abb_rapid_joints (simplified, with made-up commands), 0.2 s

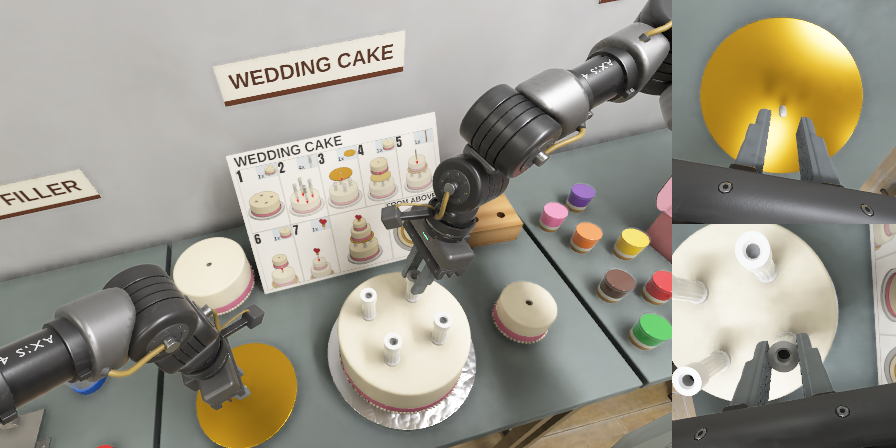R joints 112 30 -105 126 -59 8 109, 444 -112 163, 7 29 -95, 98 -21 1, 24. L joints 109 29 -125 111 -55 8 75, 490 211 62, -1 -10 -100, -100 6 0, 26. Torso joints 725. Base. Camera 189 139 704, 60 -29 -75, -51 -86 -8
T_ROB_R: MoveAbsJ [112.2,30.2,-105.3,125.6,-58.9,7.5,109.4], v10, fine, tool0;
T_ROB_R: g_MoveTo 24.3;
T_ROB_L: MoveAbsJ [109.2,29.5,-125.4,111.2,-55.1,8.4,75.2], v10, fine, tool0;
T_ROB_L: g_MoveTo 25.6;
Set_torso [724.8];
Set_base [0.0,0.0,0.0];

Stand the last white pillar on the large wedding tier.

T_ROB_R: MoveAbsJ [111.6,30.0,-105.5,125.1,-58.7,7.6,109.1], v20, fine, tool0;
T_ROB_R: g_MoveTo 42.3;
T_ROB_L: MoveAbsJ [109.3,29.4,-125.4,110.8,-55.2,8.8,75.0], v10, fine, tool0;
Set_torso [723.8];
Set_base [-0.1,0.0,0.0];
